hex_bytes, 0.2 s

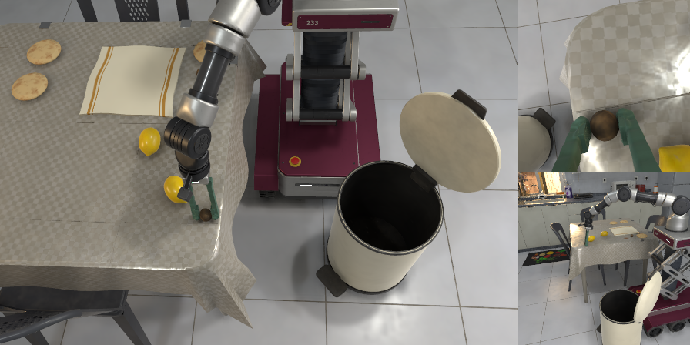R -191 983 462, 0 98 -21, -100 -1 0, 29. Camera 1745, -5 86 50, 100 6 0

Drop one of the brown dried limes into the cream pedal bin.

7FC7FA802800800800C0D
